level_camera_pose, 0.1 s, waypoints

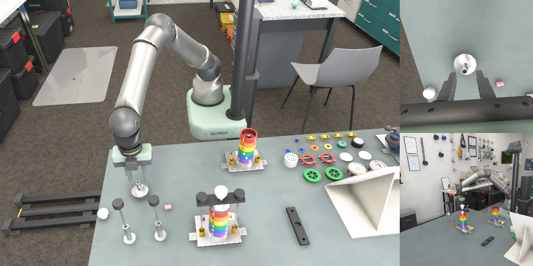R -201 701 581, 0 100 0, 100 0 10, 36. Camera 789, 0 66 75, 100 0 0
R450675395500600500600500510036

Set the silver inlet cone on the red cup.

R449676395500600500600500509036
